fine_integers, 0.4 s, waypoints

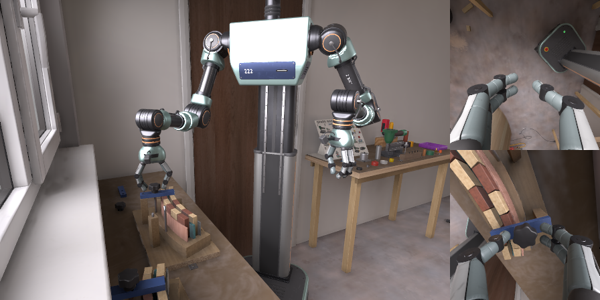R 504 -295 956, 0 -1 -100, 46 -89 0, 48, tips 0 -33 145, 12 32 146, -12 32 147. L 305 299 1018, 0 0 -100, -75 -66 1, 23, tips 0 21 145, 12 -19 146, -12 -19 146. Base. Camera 1266 289 1320, -90 -37 -25, -38 93 -1
50406,-29535,95633,30462,7474,-21,4848,0,-3323,14532,1152,3227,14638,-1152,3244,14663,30523,29857,101752,28582,-12895,-22,2333,0,2095,14525,1151,-1948,14636,-1152,-1948,14636,0,0,0

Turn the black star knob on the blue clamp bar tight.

50381,-29479,95634,24005,20188,-13,4854,0,-3370,14534,1151,3292,14623,-1152,3289,14649,30526,29840,101754,28595,-12901,-21,2415,0,2176,14515,1152,-1945,14626,-1151,-1945,14626,-6,-13,-1
